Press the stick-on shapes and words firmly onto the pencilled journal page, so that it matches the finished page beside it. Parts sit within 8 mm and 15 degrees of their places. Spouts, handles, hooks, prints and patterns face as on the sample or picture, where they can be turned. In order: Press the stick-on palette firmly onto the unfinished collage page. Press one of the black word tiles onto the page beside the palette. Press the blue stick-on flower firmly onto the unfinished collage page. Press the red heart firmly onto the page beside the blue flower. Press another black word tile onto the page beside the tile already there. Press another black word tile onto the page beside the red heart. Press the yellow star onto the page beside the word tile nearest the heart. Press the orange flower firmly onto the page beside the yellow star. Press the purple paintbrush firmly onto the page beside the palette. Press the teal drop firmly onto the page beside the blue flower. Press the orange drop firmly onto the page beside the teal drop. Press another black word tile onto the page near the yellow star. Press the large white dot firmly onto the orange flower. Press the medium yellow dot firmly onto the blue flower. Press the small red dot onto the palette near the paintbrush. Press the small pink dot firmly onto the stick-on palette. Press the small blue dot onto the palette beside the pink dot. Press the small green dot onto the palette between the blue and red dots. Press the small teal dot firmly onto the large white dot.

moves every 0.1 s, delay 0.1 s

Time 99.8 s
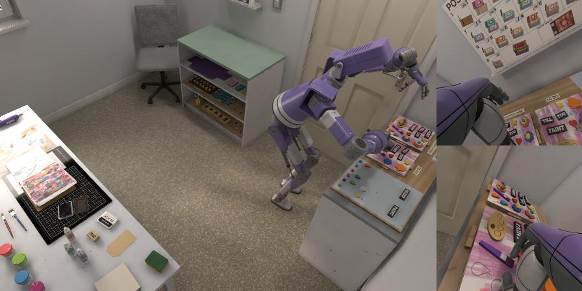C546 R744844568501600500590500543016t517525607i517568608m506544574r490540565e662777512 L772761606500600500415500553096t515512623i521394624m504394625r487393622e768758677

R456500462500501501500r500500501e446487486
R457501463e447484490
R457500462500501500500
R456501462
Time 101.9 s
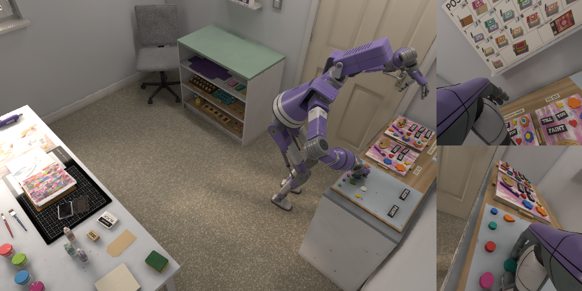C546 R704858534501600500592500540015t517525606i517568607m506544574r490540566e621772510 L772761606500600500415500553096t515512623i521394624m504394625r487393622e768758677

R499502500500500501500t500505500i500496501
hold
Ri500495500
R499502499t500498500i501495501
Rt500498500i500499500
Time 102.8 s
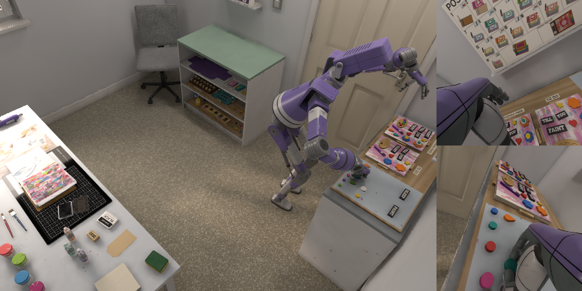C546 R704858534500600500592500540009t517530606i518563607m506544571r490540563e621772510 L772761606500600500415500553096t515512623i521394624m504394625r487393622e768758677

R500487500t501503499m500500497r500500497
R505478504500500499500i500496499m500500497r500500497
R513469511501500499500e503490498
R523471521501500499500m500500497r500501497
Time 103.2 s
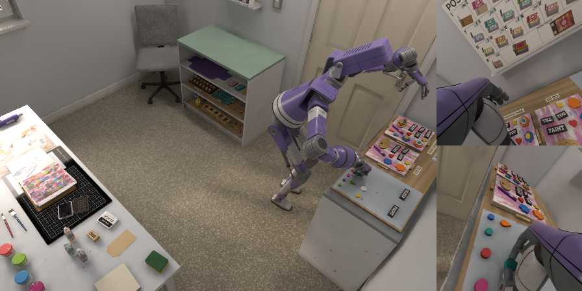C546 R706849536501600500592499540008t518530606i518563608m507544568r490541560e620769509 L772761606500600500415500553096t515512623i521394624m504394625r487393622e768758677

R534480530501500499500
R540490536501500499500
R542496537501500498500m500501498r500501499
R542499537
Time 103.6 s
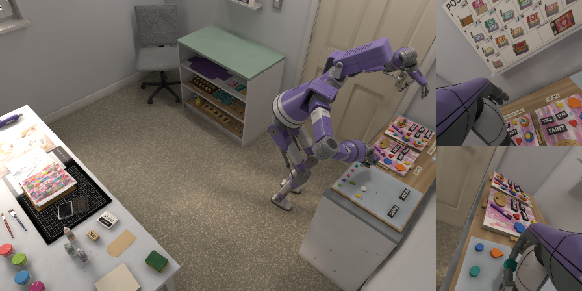C546 R724844551503600502592497540008t518530606i518563608m507545565r490542558e636772508 L772761606500600500415500553096t515512623i521394624m504394625r487393622e768758677

R543501538500501498500e553514505
R541503536500501498500
R537507533501500498500
R529511526
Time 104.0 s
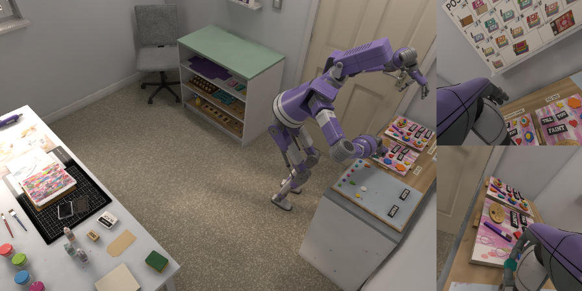C546 R741846566505600502592495539009t518530606i518563608m507545564r490542557e657778511 L772761606500600500415500553096t515512623i521394624m504394625r487393622e768758677

R516514515
R506513506500500499500
hold
hold
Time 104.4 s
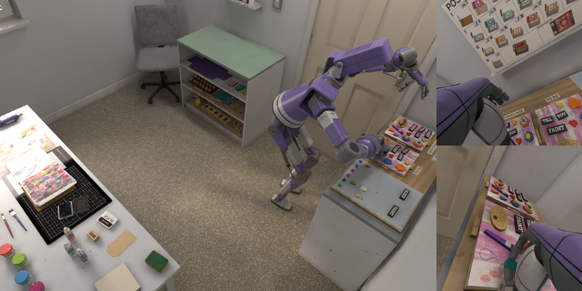C546 R744850569505600502592494539009t518530606i518563608m507545564r490542557e663782514 L772761606500600500415500553096t515512623i521394624m504394625r487393622e768758677

hold
hold
R500505500500500499500
R500509500500499499500t499502499i501495498
R500509500
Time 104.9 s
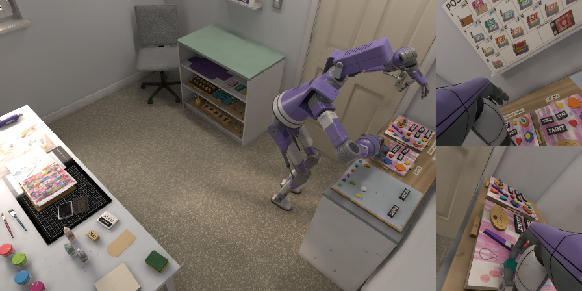C546 R744852569506600503591493540009t518530606i518563608m507545564r490542557e662784514 L772761606500600500415500553096t515512623i521394624m504394625r487393622e768758677

R500506500i501496498
Rt500501500i500499500
Rt501499500i500501500
Rt501498500i500501500
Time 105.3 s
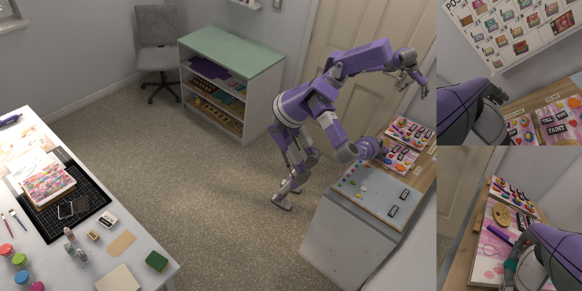C546 R744853569506600503591493540009t518530606i518564608m507545564r490542557e662784514 L772761606500600500415500553096t515512623i521394624m504394625r487393622e768758677

Rt501497500i500502499
Rt500497501i500502500
Rt499497500i499503500
Rt499497500
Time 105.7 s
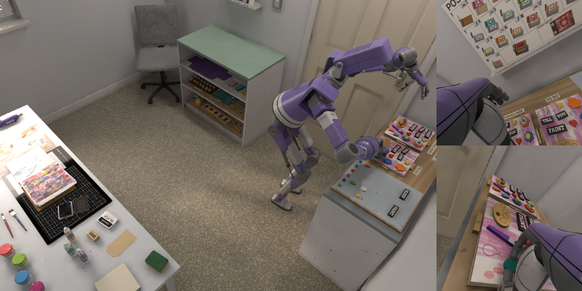C546 R744853569506600503591493540013t518528606i518566608m507545564r490542557e662784514 L772761606500600500415500553096t515512623i521394624m504394625r487393622e768758677

R500500500
R500494500t500498500
R499488499
R496490497499500503500t500501500m500499504r500499503
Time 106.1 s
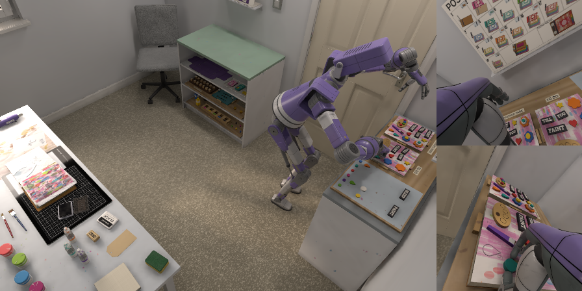C546 R744851569506600502591493540017t518525606i517568608m507545564r490542557e662783514 L772761606500600500415500553096t515512623i521394624m504394625r487393622e768758677

R492496496497500506500m500499507r500499505e504487497
R493502497498500505500m500499507r500499506
R496506499m500500505r500499505
R499508500m500500503
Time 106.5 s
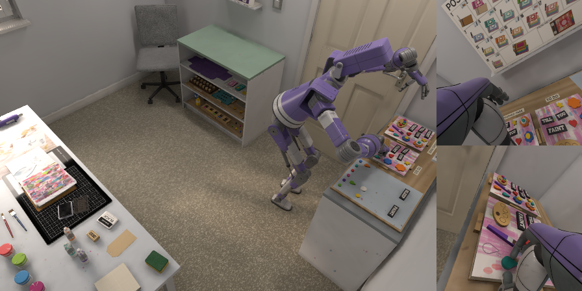C546 R741850568501600500592499540015t518526606i517568608m507544571r490541563e663780513 L772761606500600500415500553096t515512623i521394624m504394625r487393622e768758677

R500508500m500500502r500499502
Rr500500501
hold
hold
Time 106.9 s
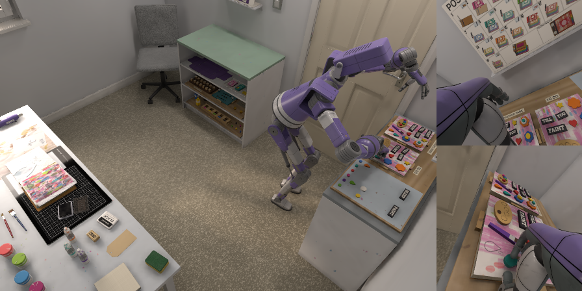C546 R741852568501600501592499540014t518526606i518566606m507543574r490540566e663781513 L772761606500600500415500553096t515512623i521394624m504394625r487393622e768758677

R498495499i499502502
R495487497499502501500t499499500i499503503
R485480488499508501500
R473481478500513500500i500501500
R465493472500515500500i500499499
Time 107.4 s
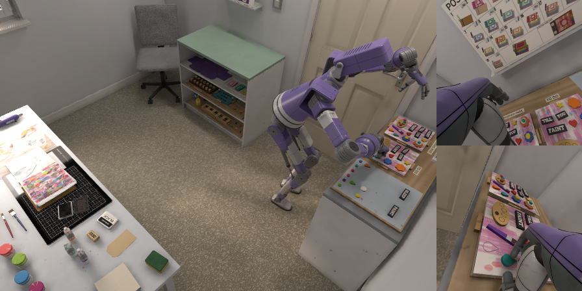C546 R737846564500600500594500533016t517525606i517569609m507544574r490540566e654778510 L772761606500600500415500553096t515512623i521394624m504394625r487393622e768758677

R465509473500515500500
R477518482500513500500
R490520492500510500500
R498512499500506500500
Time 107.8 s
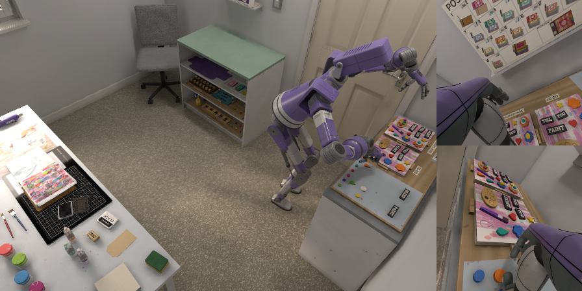C546 R725851555501600500599499512016t517525606i517568608m507544574r490540566e642781510 L772761606500600500415500553096t515512623i521394624m504394625r487393622e768758677

R500505500e503500500
Re503496499
hold
R500501500
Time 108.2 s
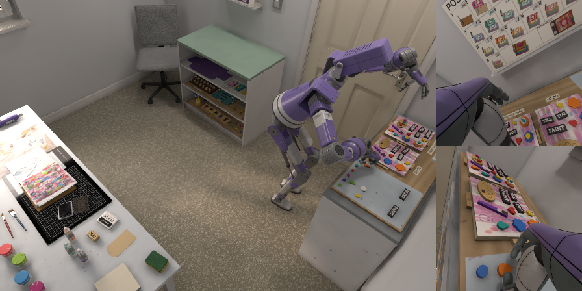C546 R725852555501600500599499510016t517525606i517568608m507544574r490540566e642781510 L772761606500600500415500553096t515512623i521394624m504394625r487393622e768758677

R500507500500500501500
R500513500500501501500
R500514500
R500512500
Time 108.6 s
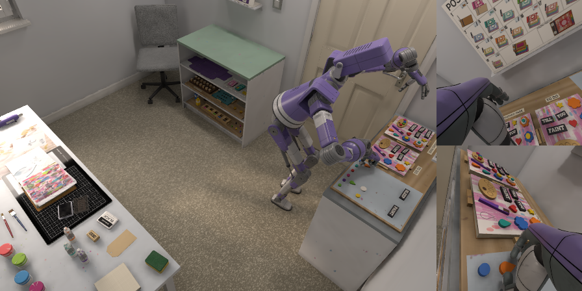C546 R725855555500600500600500509016t517525606i517568608m507544574r490540566e643784510 L772761606500600500415500553096t515512623i521394624m504394625r487393622e768758677

R500507500
R500504500
hold
R499502500
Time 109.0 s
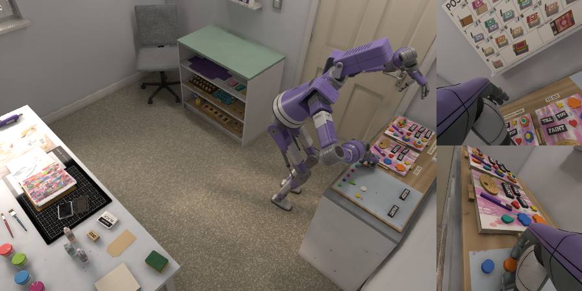C546 R725858555500600500600500509015t517526606i517568607m507544574r490540566e643785511 L772761606500600500415500553096t515512623i521394624m504394625r487393622e768758677

Rt501502500i500498500
Rt501504501i501496501
hold
Rt500504500i500496501
Ri500495501
Rt500498500i500499500
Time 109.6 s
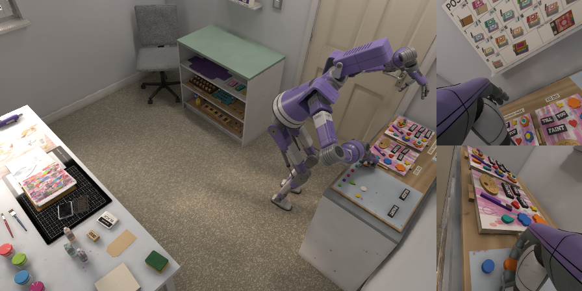C546 R725858555500600500600500509009t517529607i518564608m507543574r490540566e643785511 L772761606500600500415500553096t515512623i521394624m504394625r487393622e768758677

Rt500500499i500498499m500500499r500500499
Rt500502498i500497498m500500497r500500497
Rt500504499i500496499
R500501500m500500497r500500497
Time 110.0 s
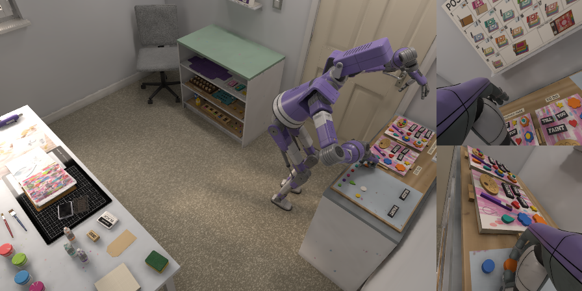C546 R725858555500600500600500509009t517529606i518563607m507544571r490540563e643785511 L772761606500600500415500553096t515512623i521394624m504394625r487393622e768758677

R500499500m500500497r500500497
R499492500m500500497
R501482501500499499500m500500497r500500497
R506471509500498498500t501504498i501495498m500500497
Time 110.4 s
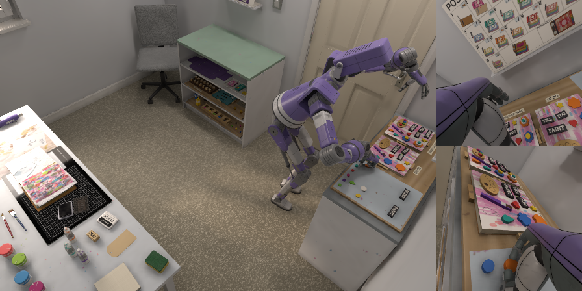C546 R725856555500600500600500509009t517530606i518563608m507544568r490540560e643783510 L772761606500600500415500553096t515512623i521394624m504394625r487393622e768758677

R512467519500497497500
R520475533501497497500m500501498r500501499
R526487543501496497500e541509509
R528500545501496496500e544515514
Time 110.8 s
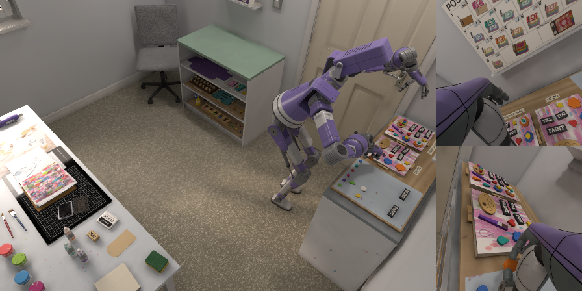C546 R733844568505600501599495514009t518530606i518563608m507544565r490541558e653784512 L772761606500600500415500553096t515512623i521394624m504394625r487393622e768758677

R525507540500497496500t499503499r500501499
R516513527500497497500
R508515512500498497500
R502511503501499498500
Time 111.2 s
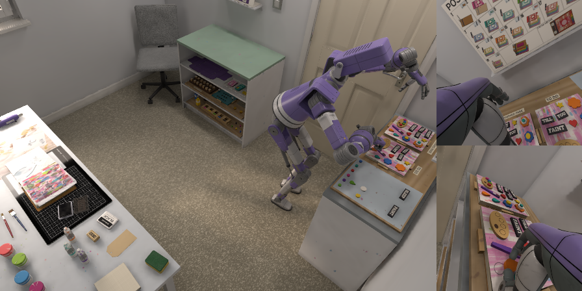C546 R741849579509600501598491518009t518530607i518563608m507545565r490542557e664791517 L772761606500600500415500553096t515512623i521394624m504394625r487393622e768758677

hold
hold
R500500500
R500501500
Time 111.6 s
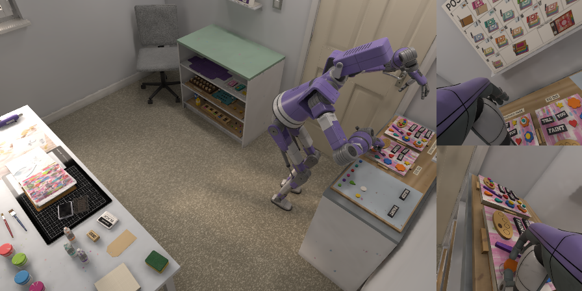C546 R741850580510599502598490519009t518530607i518563608m507545565r490542557e663791517 L772761606500600500415500553096t515512623i521394624m504394625r487393622e768758677

R499504500
R499507500
R499508500
R500507500t500502499i501496499
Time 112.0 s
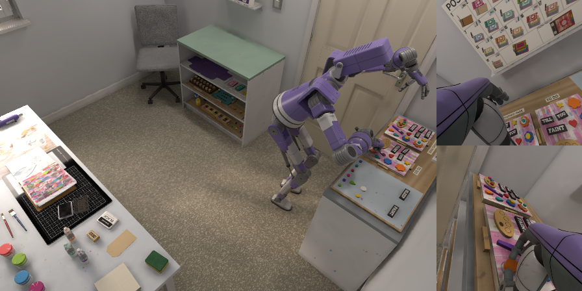C546 R740853580510599502598490518009t518530607i518563608m507545565r490542557e663793518 L772761606500600500415500553096t515512623i521394624m504394625r487393622e768758677

R500504500t500501500i500499500
Rt500499500i500501500
Rt500498500
Rt500497500i500502499
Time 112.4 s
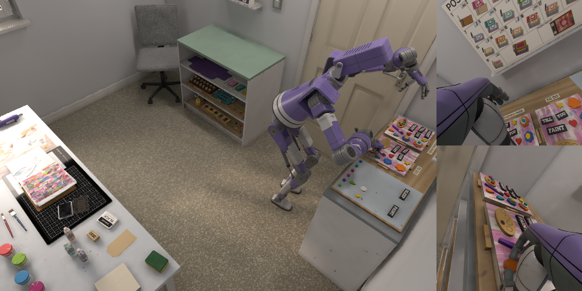C546 R740853580510599502598490519010t518529606i518565608m507545565r490542557e663793518 L772761606500600500415500553096t515512623i521394624m504394625r487393622e768758677

Rt500496501i500502500
Rt500496501i500503500
Rt500496501
R500500500t500496501
R500494500
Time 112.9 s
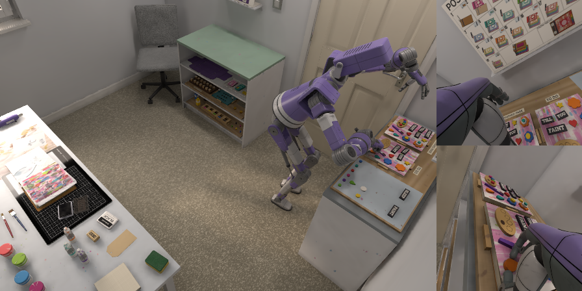C546 R740853580510599502598490518015t517526606i518568608m507545565r490542557e663793518 L772761606500600500415500553096t515512623i521394624m504394625r487393622e768758677

R499488500t499497502
R495489499499499505500t499500501i499500500m500499503r500499503
R492496498498499510500t500502500m500499505r500499505
R494502499498500508500m500500506r500499506
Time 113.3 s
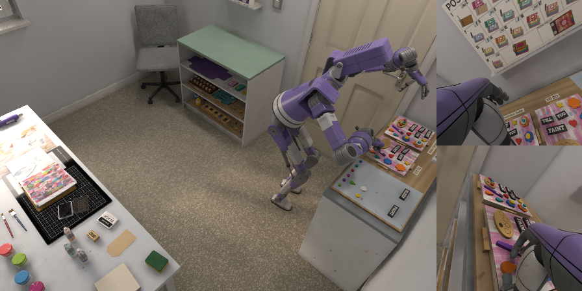C546 R739850579505600501598495519017t517524607i517568608m507544566r490542559e664789517 L772761606500600500415500553096t515512623i521394624m504394625r487393622e768758677

R497506499m500500506r500499505e505497500
R498508500
R500508500r500500502
Rr500500501
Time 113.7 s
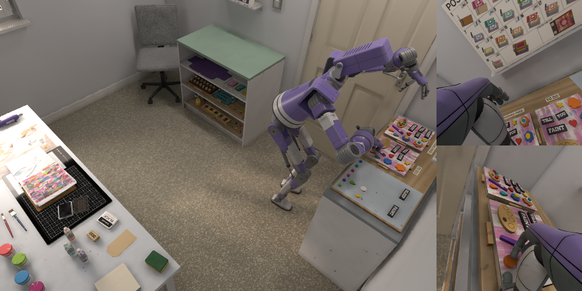C546 R738852579501600500598499519015t517526607i517567607m507544573r490540565e666789517 L772761606500600500415500553096t515512623i521394624m504394625r487393622e768758677

R499505500
Ri500502502
hold
R498503500i499503503
R498496499500501501500
R499488496500502501500t500497500i499506503m500500501
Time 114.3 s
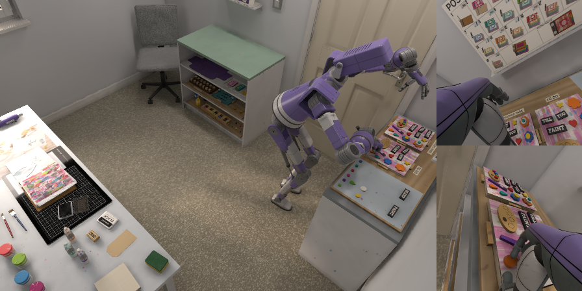C546 R737851579500600500598500519015t517526607i517568608m507544573r490540566e665789517 L772761606500600500415500553096t515512623i521394624m504394625r487393622e768758677

R500482481500506500500
R499481465500511500500i500502499
R498487452500513500500i500499499
R498493447500514500500i500499499e473485489
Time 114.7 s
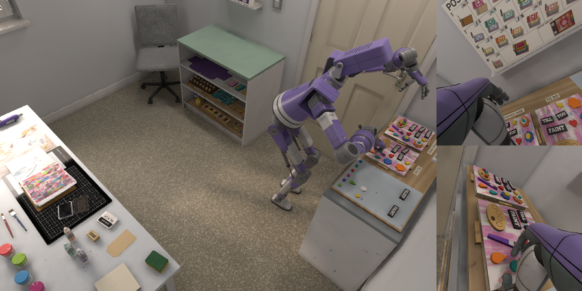C546 R737844566500600500600500505020t517523607i517572608m507544574r490540566e658784513 L772761606500600500415500553096t515512623i521394624m504394625r487393622e768758677

R499498444500514500500e474486491
R499500443500513500500e475488493
R498501444500513500500e478491495
R498499443499514500500
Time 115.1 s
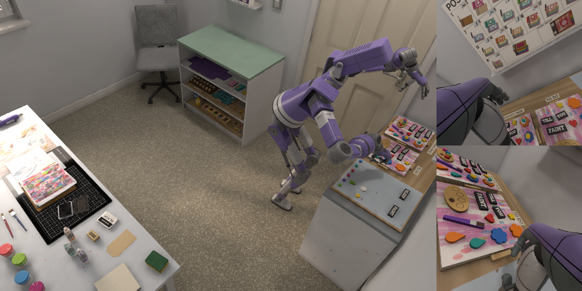C546 R736844545500600500599500488020t517523607i517571608m507544574r490540566e647779509 L772761606500600500415500553096t515512623i521394624m504394625r487393622e768758677

R498500444499513500500
R499500444500513500500
R498500444500513500500
R498500443500513500500
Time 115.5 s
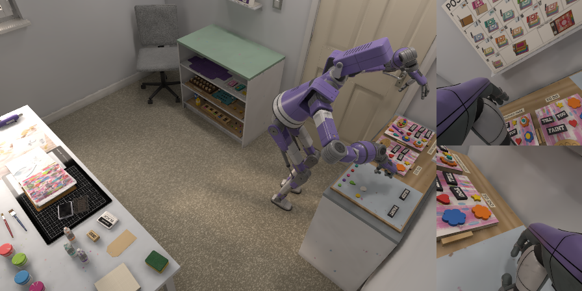C546 R736844518500600500594500467020t517523607i517571608m507544574r490540566e641777508 L772761606500600500415500553096t515512623i521394624m504394625r487393622e768758677

R498500443499514500500e498495499
R499500444499514500500e501495499
R498500444500514500500e504497499
R498503444500513500500e507500500
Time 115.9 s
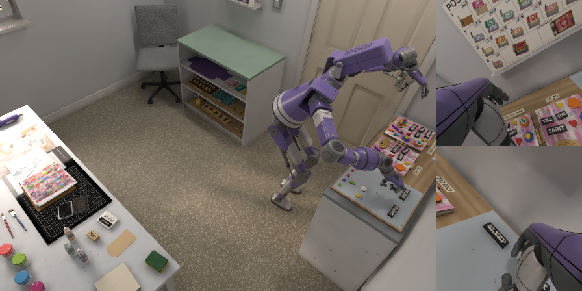C546 R735844494500600501586500448020t517523607i517571608m507544574r490540566e641775508 L772761606500600500415500553096t515512623i521394624m504394625r487393622e768758677

R498508449499513500500e510503501
R499514456499513500500
R499518473499512500500
R500518488499509500500
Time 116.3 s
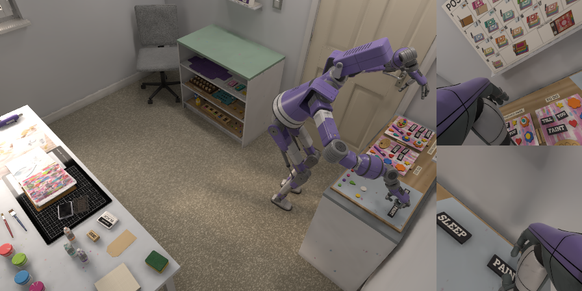C546 R734848477500600500576500435020t517523607i517571608m507544574r490540566e646777509 L772761606500600500415500553096t515512623i521394624m504394625r487393622e768758677

R500511498
hold
hold
R500500500500501500500
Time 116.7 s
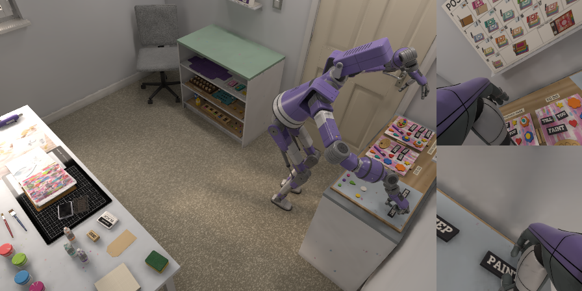C546 R734852476500600500572500431020t517523607i517571608m507544574r490540566e647779509 L772761606500600500415500553096t515512623i521394624m504394625r487393622e768758677

hold
hold
R500507500
R500514501
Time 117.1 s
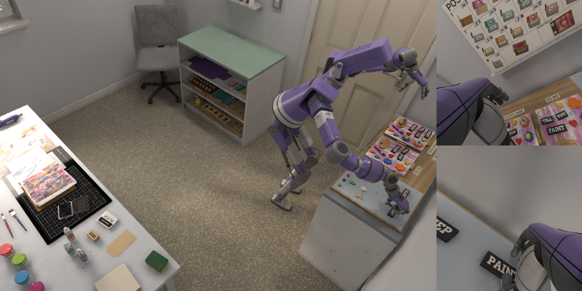C546 R734853476500600500572500430020t517523607i517571608m507544574r490540566e648779509 L772761606500600500415500553096t515512623i521394624m504394625r487393622e768758677

R500515501
R501512500
R501508500
R500504500
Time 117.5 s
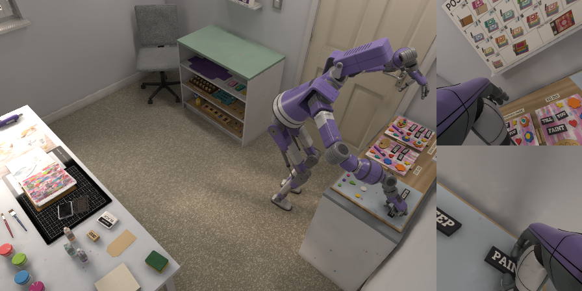C546 R735858476500600500572500430020t517523607i517571608m507544574r490540566e649782510 L772761606500600500415500553096t515512623i521394624m504394625r487393622e768758677

hold
R499502500
Rt500503499i501497500
Rt500505499i501495500
Rt500504500
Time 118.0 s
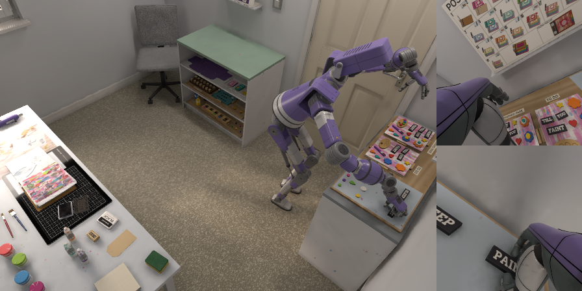C546 R735858476500600500572500430015t517526606i518568607m507544574r490540566e649782510 L772761606500600500415500553096t515512623i521394624m504394625r487393622e768758677

Rt500501500i500496500
Rt499497500i500496501
Rt500500499i500498499m500500499
Rt500504498i500496498m500500497r500500498
R499502501t501507498i501494497r500500497
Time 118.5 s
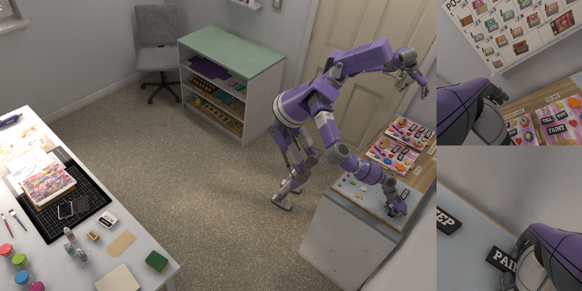C546 R735858476500600500572500430014t517526606i518565607m507544573r490540565e649782510 L772761606500600500415500553096t515512623i521394624m504394625r487393622e768758677

Rm500500497r500500497
R500500500t500507498i501492498m500500497r500500497
R500498500m500500497r500500497
R500491500m500500497r500500497
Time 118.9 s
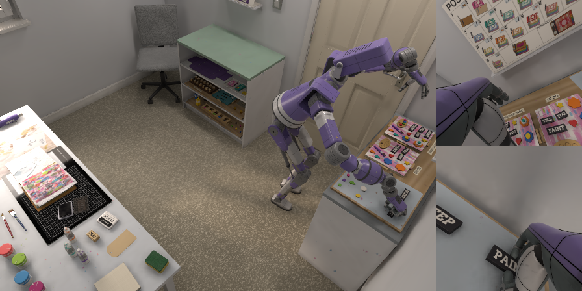C546 R734858476500600500572500430013t517527606i517566607m507544569r490540561e649782510 L772761606500600500415500553096t515512623i521394624m504394625r487393622e768758677

R501483501m500500497r500501497
R507473509501500500500
R513469520m500500497r500501498e504486497
R522474532501499501500e512489499
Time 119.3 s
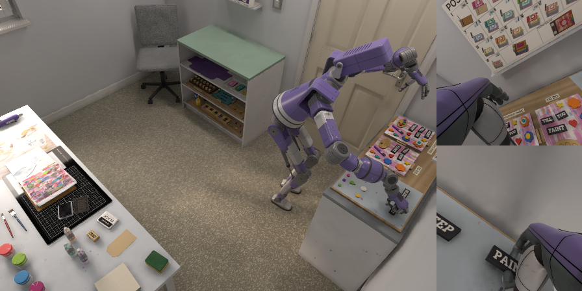C546 R737848480500600501572501430013t517527606i517566608m507544566r490541558e648778509 L772761606500600500415500553096t515512623i521394624m504394625r487393622e768758677

R528485541501499502500m500501497r500501498e522495502
R532494547502499502500
R532498546
R532500548501499501500
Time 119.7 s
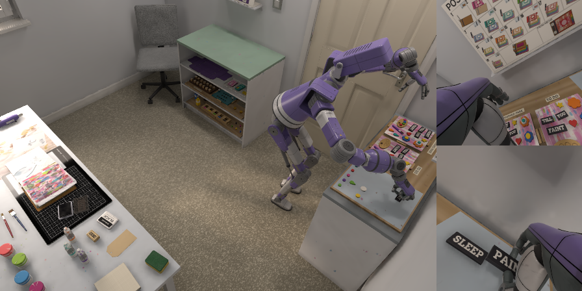C546 R749844498498600502572503431013t517527606i517566608m507545563r490542556e659778511 L772761606500600500415500553096t515512623i521394624m504394625r487393622e768758677

R532500548501499501500
R531500546501499501500e536504515
R532500547501499501500e538503518
R532499546501499501500e537502520
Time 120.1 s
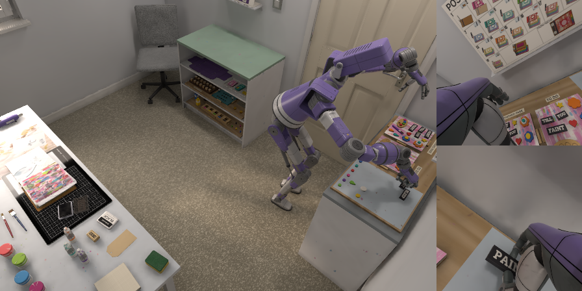C546 R761844516496600503573505432013t517527606i517566608m507545563r490542556e673780517 L772761606500600500415500553096t515512623i521394624m504394625r487393622e768758677

R532500547e538503523
R531500547501499501500e537503526
R531500547501499501500e537503530
R531500546501500501500e536502534
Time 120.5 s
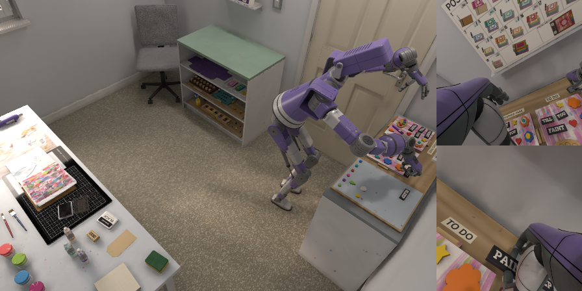C546 R774844536494600505574508433013t517527606i517566608m507545563r490542556e689781529 L772761606500600500415500553096t515512623i521394624m504394625r487393622e768758677

R531500546501500501500e535501537
R532500548501499501500e534502542
R531501547501499501500e532501546
R530505545501499501500e529500550
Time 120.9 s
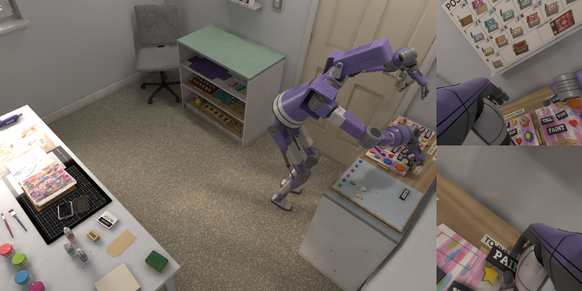C546 R789844559492599507574511434013t517527606i517566608m507545563r490542556e704781546 L772761606500600500415500553096t515512623i521394624m504394625r487393622e768758677

R525509537
R518513526501499500500
R508514511
R503510503
